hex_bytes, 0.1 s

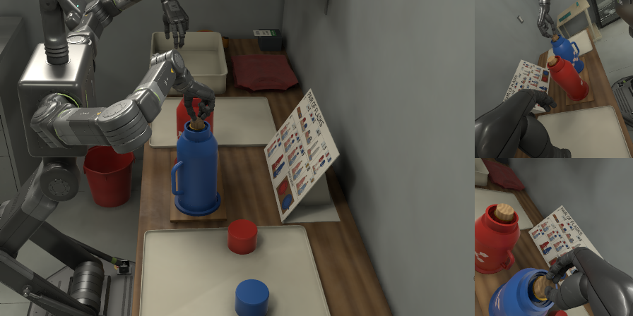R -83 840 1436, -1 100 1, 82 0 57, 10, tips 15 35 124, 24 59 125, 7 60 125, -10 40 66, -22 39 59. L -202 810 1921, 0 100 0, -51 0 86, 76, tips 15 -1 124, 24 -92 125, 7 -93 125, -10 -40 65, -21 -39 60. Base. Camera 1181, 2 57 82, 100 -4 0

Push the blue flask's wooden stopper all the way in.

8007FD7CA800800800D6A8008008007F780C80480080080080080080080080080080080080080080080034F800800800800800800800800800800800800800800800800800800
